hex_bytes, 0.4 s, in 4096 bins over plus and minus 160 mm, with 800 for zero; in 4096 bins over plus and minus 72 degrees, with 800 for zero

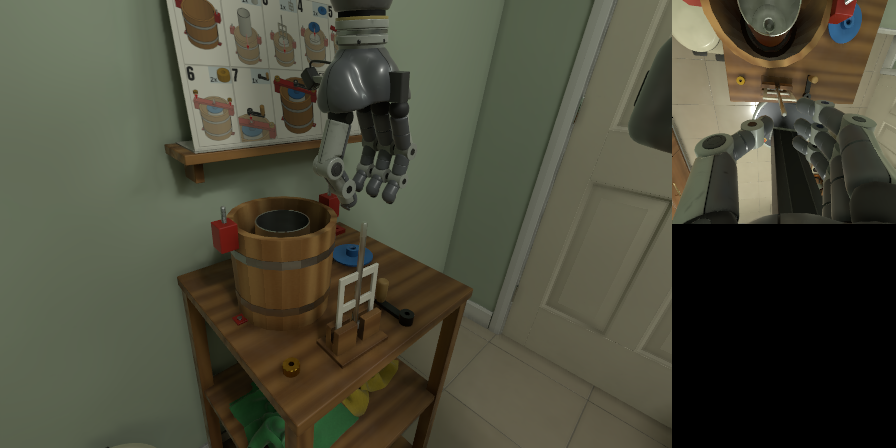R 44 149 446, 9 99 8, 72 -12 68, 27, tips 0 -26 176, 30 24 178, 0 24 178, -30 24 178. Base. Camera 438, 2 42 91, 100 -5 0

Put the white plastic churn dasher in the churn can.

7CD8048B97F77F7850D1A800800800800800800800800800800800800800800800
